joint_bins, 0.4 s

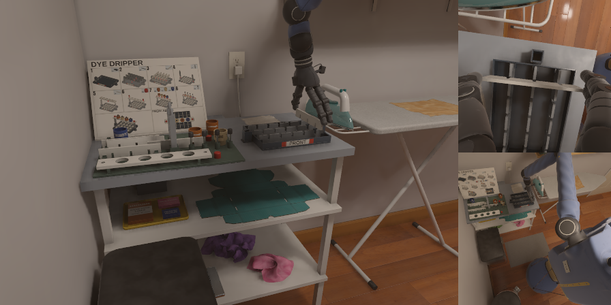R joints 60 118 -119 91 -48 7 -26, -72 -959 85, -25 2 -97, 2 100 2, 152, tips 0 -103 170, 15 91 177, -15 102 172. Torso joints 921. Base. Camera 619 -34 402, -34 -86 -39, -93 37 0

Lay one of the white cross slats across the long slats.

128 127 128 128 128 128 128 255 128 129 128 128 128 127 128 129 127 128 128 128 128
